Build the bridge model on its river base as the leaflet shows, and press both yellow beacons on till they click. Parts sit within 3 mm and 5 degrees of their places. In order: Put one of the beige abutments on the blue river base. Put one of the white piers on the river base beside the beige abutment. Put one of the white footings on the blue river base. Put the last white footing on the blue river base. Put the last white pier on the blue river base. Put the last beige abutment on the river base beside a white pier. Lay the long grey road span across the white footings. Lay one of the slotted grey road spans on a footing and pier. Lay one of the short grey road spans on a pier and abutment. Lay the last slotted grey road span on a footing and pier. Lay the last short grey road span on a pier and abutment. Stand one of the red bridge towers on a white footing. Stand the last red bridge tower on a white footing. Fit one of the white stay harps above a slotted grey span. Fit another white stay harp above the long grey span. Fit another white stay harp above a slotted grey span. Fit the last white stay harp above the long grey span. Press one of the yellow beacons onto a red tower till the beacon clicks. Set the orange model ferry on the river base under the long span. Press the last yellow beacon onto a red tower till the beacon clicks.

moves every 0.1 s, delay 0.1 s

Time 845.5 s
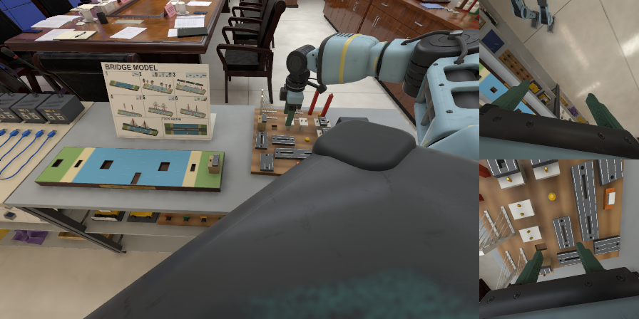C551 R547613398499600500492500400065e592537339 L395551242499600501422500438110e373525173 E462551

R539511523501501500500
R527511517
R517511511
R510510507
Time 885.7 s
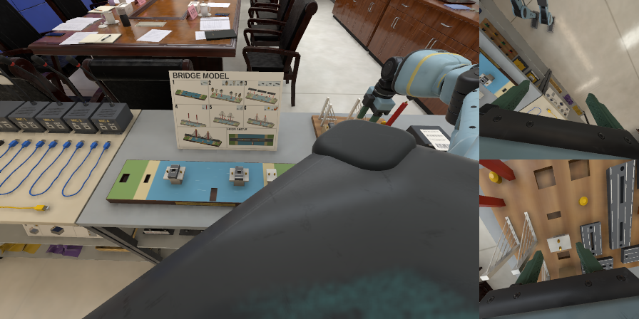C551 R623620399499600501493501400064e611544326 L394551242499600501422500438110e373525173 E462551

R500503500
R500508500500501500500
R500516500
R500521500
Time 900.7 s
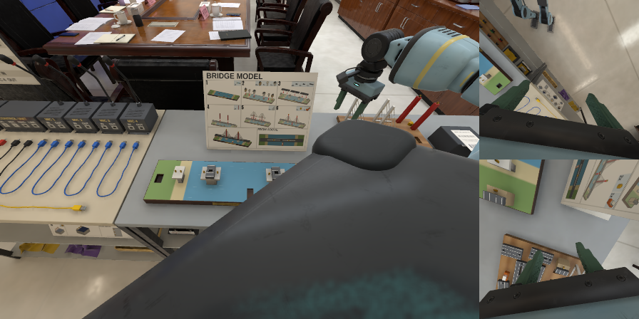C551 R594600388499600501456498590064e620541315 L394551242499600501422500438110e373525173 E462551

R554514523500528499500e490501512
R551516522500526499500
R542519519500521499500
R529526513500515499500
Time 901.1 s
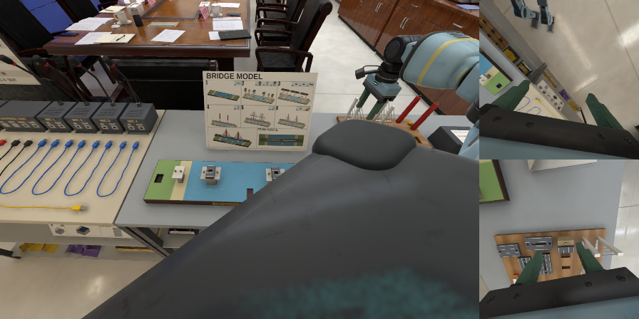C551 R618606397499600501496499600064e616541320 L394551242499600501422500438110e373525173 E462551

R516527508501508499500
R507524504501503499500
R502519502
R500515501500501500500
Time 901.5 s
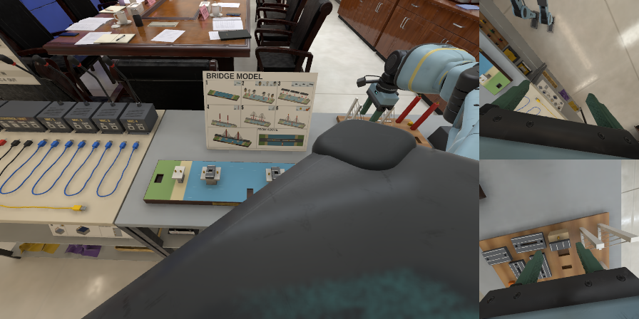C551 R624617400500600501507499600064e610544326 L394551242499600501422500438110e373525173 E462551

R500509501
R500504500
hold
R500500500
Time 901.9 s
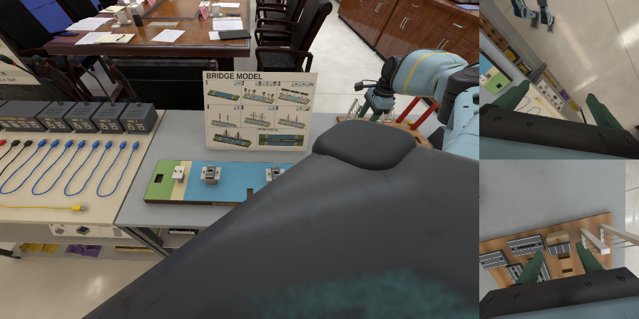C551 R624620400499600501508499600064e609545327 L394551242499600501422500438110e373525173 E462551

hold
hold
R500503499
R500508498
R500515499
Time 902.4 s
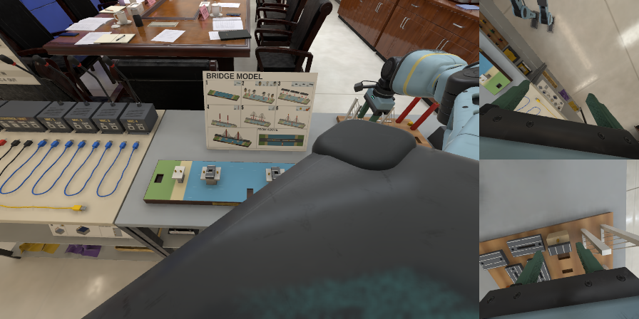C551 R624621400499600501508499600064e609545327 L394551242499600501422500438110e373525173 E462551

R499519500
R499519500
R500515500
R500510500
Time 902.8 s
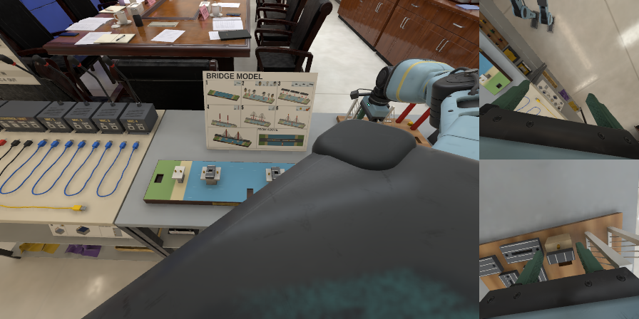C551 R624629400499600501508499600064e606548329 L394551242499600501422500438110e373525173 E462551

R501505500
R500502500
hold
R500500500
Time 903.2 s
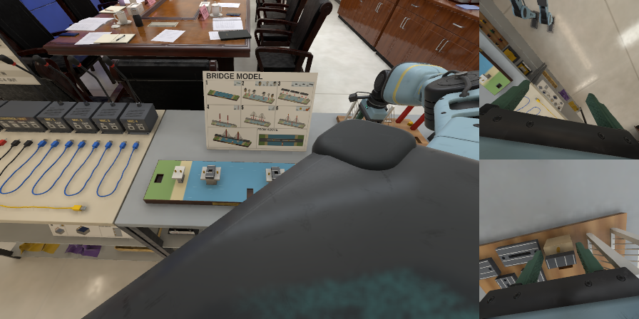C551 R624631400499600501508499600064e605550330 L394551242499600501422500438110e373525173 E462551

hold
R500500500500500500460
R500500500500500500460
R500500500500500500460
R500500500500500500460
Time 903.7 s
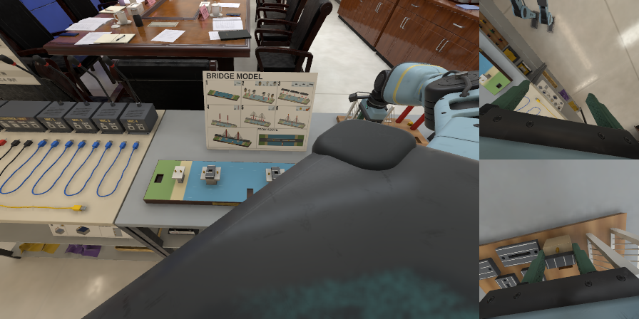C551 R624631400499600501508499600050e605550330 L394551242499600501422500438110e373525173 E462551

R500500500500500500490
R500500500500500500490
R500500500500500500490
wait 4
R500496500
R499490499500499500500
R498484499
R497479498500498501500
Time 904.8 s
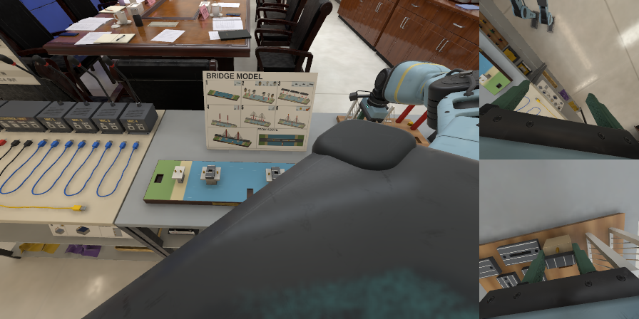C551 R624629400500600501507499600050e606548329 L394551242499600501422500438110e373525173 E462551

R491474494500496501500
R483472490500493500500
R471475485500487500500
R462481479500483501500
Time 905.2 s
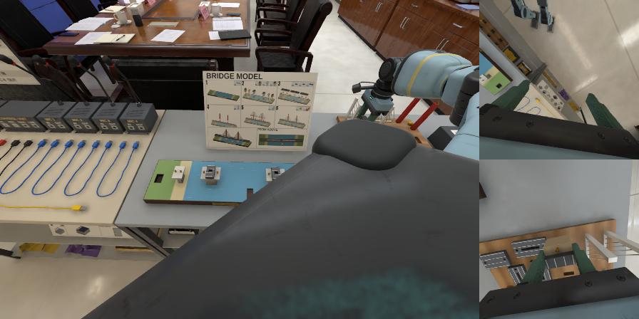C551 R620618398499600501501499600050e613543323 L394551242499600501422500438110e373525173 E462551

R456484476500480501500e517498479 Le501500500
R450485473499477501500e514500483
R445486472499475501500e508500489
R444486473499474501500e504499494
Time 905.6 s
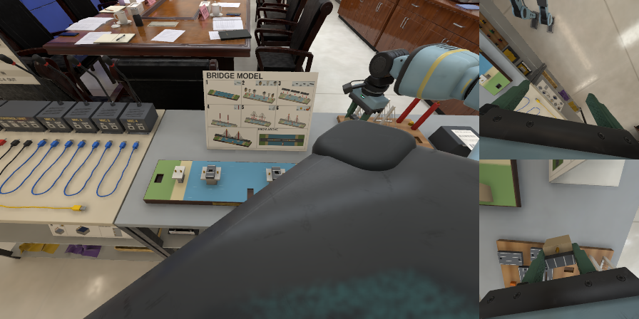C551 R601610387499600501471498596050e621541313 L394551242499600500422500438110e373525173 E462551

R443489473499474500500
R442490474500474501500
R441493474499473501500
R441496475499473500500
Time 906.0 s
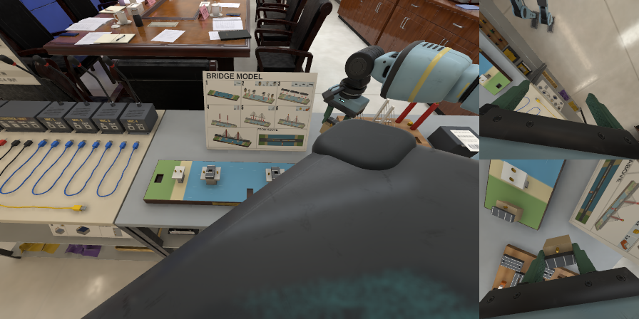C551 R576605376498600501437498577050e622541313 L394552242499600501422500438110e373525173 E462551

R440498477499473500500
R440498478499473501500
R440498478500473501500
R441498479500472501500
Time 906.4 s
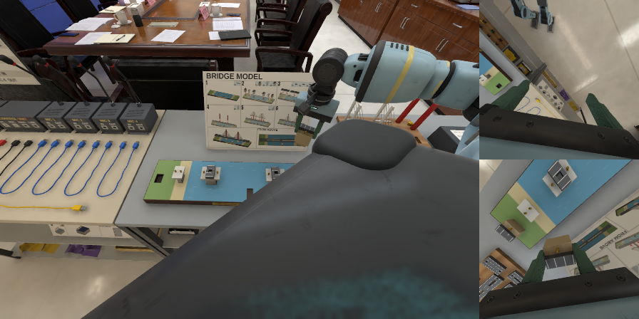C551 R550604365498600500411498545050e614541322 L394552242499600501422500438110e373525173 E462551

R441499481500472500500e464500531
R440500482500472500500e457498532
R439499484500472501500e452498530
R439500484500472501500e448500527
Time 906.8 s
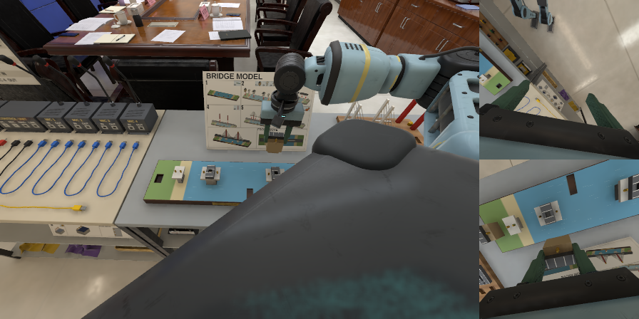C551 R523603356498600500400498504050e598541336 L394552242499600501422500438110e373525173 E462551

R439500485500472501500e444500524
R439501487500472500500e441501520
R438500489501472500500e439501515
R437500490501471501500e439500510
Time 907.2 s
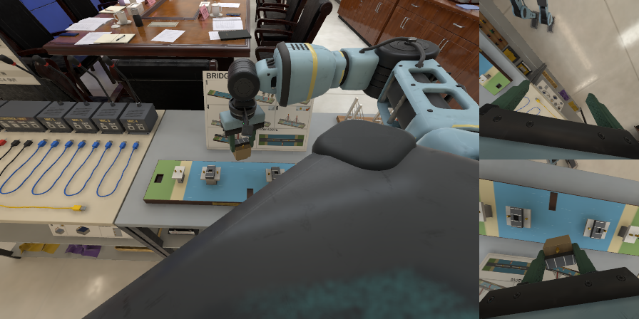C551 R496604349499600499408498461050e573542346 L394552242499600501422500438110e373525173 E462551

R438503490500471501500e438502505
R438503492500471500500e438503499
R438502494501471501500e438502494
R438503494501471501500
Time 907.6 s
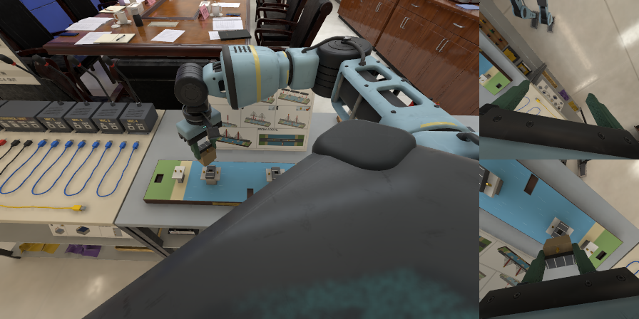C551 R468604345499600499434498425050e545542348 L394551242499600501422500438110e373525173 E462551

R438507496501471500500
R438511498501472501500
R446519499501476501500
R459526500501481501500
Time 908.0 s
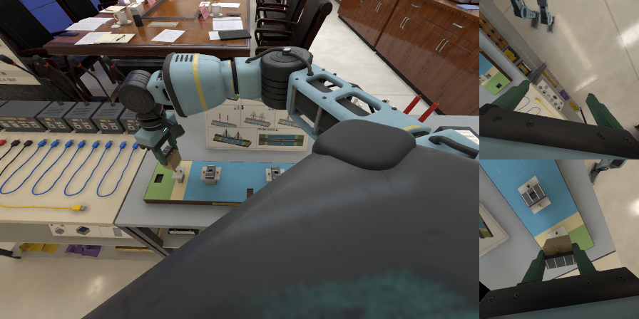C551 R441608343499600499473499404050e518545341 L394551242499600501422500438110e373525173 E462551

R473527501501487501500
R484523502501492501500
R491518502501496500500
R495513502500498500500
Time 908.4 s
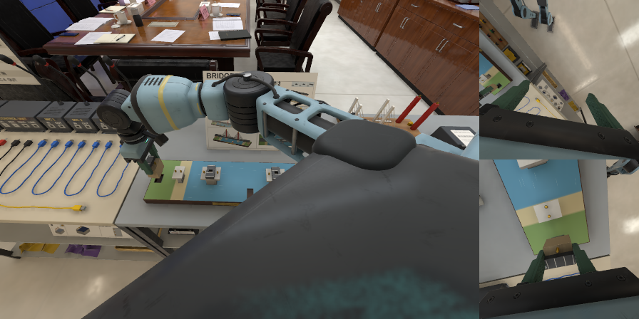C551 R427619342499600500495499400050e503552331 L394551242499600501422500438110e373525173 E462551

R497508501500499500500
hold
hold
hold
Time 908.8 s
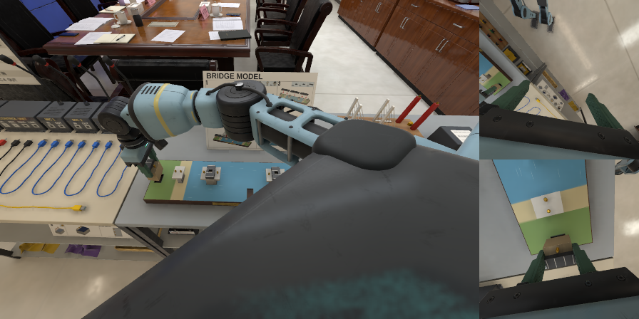C551 R425622343499600500497500400050e500554329 L394551242499600501422500438110e373525173 E462551

R500501500
R500502501
R500504501
R500504500
R500504499e497499498
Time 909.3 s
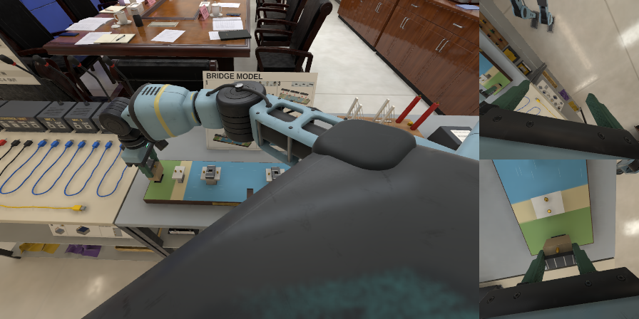C551 R426623343499600500497500400050e500555328 L394551242499600501422500438110e373525173 E462551

R500504500e497499498
R500504500e498501499
R501505500
R500504500
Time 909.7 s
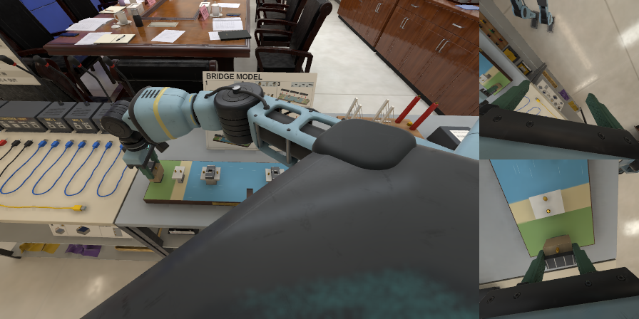C551 R425626343499600500497500400050e499556328 L394552242499600501422500438110e373525173 E462551

R500504500
R500504500
R500504500
R500504500
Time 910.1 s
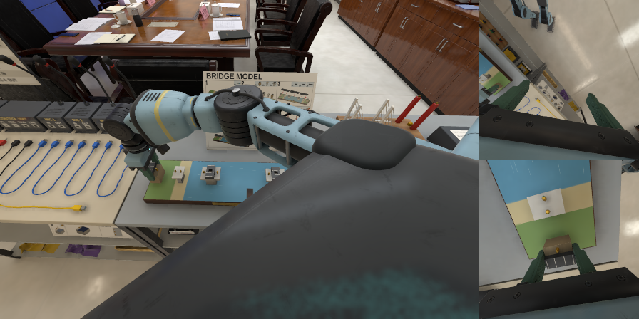C551 R425628343499600500497500400050e499557327 L394552242499600501422500438110e373525173 E462551

R500504500
R500503500
hold
R500500500
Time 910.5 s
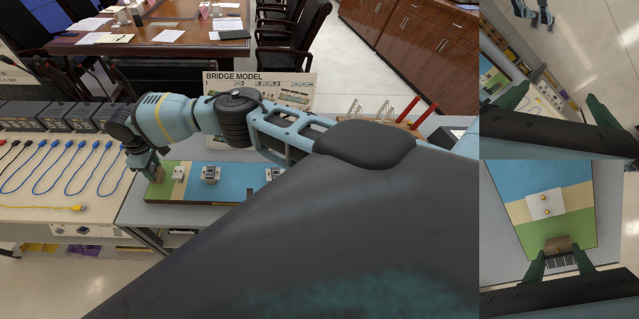C551 R425629343499600500496500400050e499557327 L394552242499600501422500438110e373525173 E462551

hold
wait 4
R500500500500500500515
hold
hold
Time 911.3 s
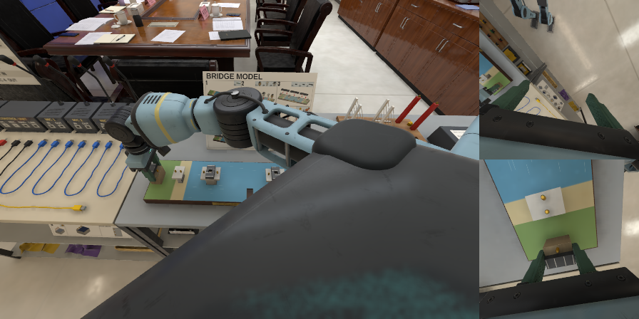C551 R425629343499600500496500400054e499557327 L394552242499600501422500438110e373525173 E462551

hold
R500497500
R500493500
R501487500
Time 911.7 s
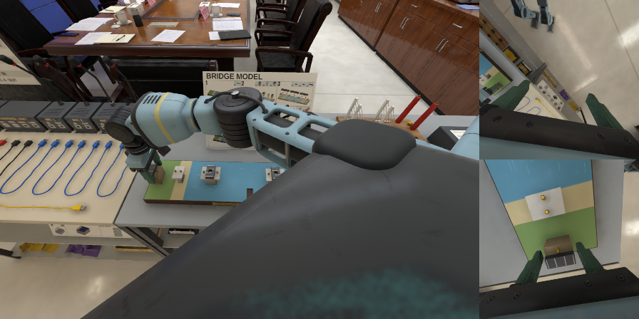C551 R425629343499600500497500400065e499557327 L394552242499600501422500438110e373525173 E462551

R502482500
R505477501
R512474501
R525476502499500499500
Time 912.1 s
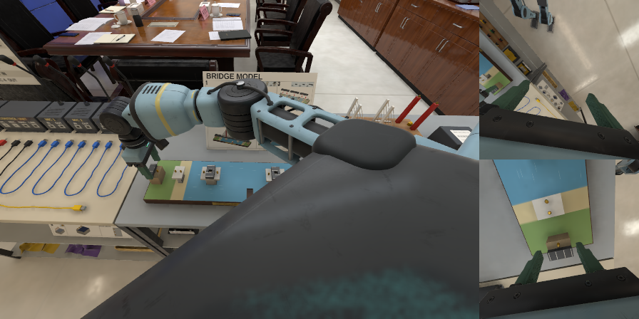C551 R426621343499600500497500400065e502553330 L394552242499600501422500438110e373525173 E462551

R541484502
R554491503e554490529
R561496504500500500500e560491526
R563498503e562494520
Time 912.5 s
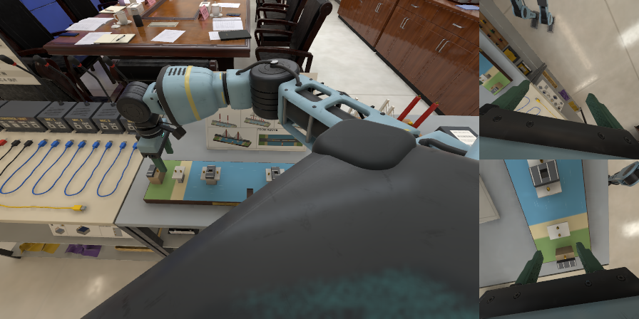C551 R446613344499600500497500400065e526547344 L394552242499600501422500438110e373525173 E462551

R564500503e562497515
R564500503e562497509
R564501503e562498504
R564499504e562496498
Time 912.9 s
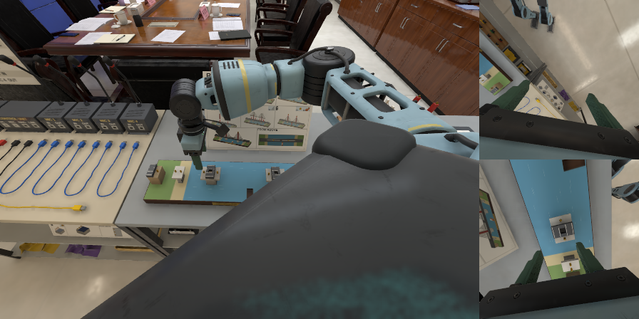C551 R471613346499600500497500400065e547546348 L394552242499600501422500438110e373525173 E462551

R564501503e562497493
R563500503
R564502503
R563501504
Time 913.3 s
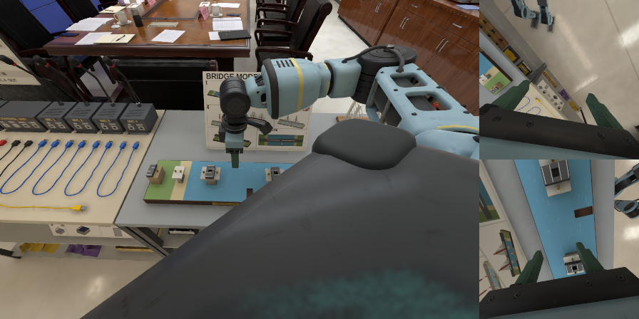C551 R498613348499600501497501400065e575545346 L394552242499600501422500438110e373525173 E462551

R563501503
R563501503
R563501503
R562502503499501500500
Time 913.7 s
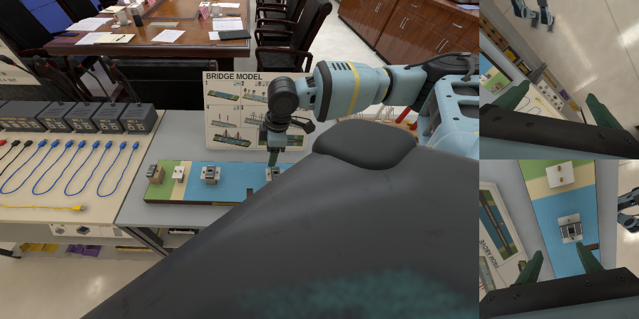C551 R527613349499600501497501400065e601544334 L394552242499600501422500438110e373525173 E462551

R562502503
R562502504
R562502504e531497456
R562503504e527499456
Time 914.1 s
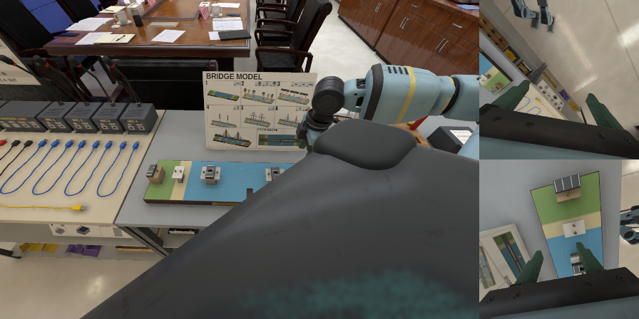C551 R554614351499600500496500400065e620541315 L394552242499600501422500438110e373525173 E462551

R562504503e522498458
R563504504e517495462
R563506503e512496468
R562506504e510497471
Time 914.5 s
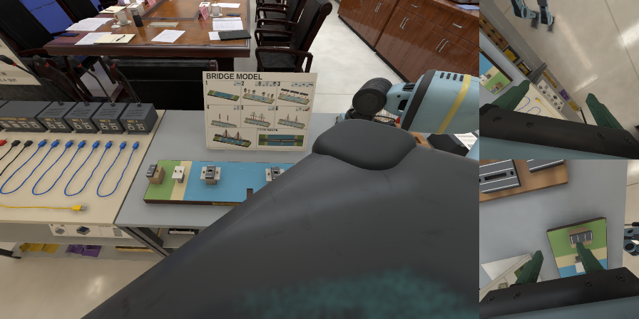C551 R582615353499600500496500400065e630540296 L394552242499600501422500438110e373525173 E462551

R562508504e507499477
R562509504e505500482
R561509504e503501487
R561509504501500500500e502502492
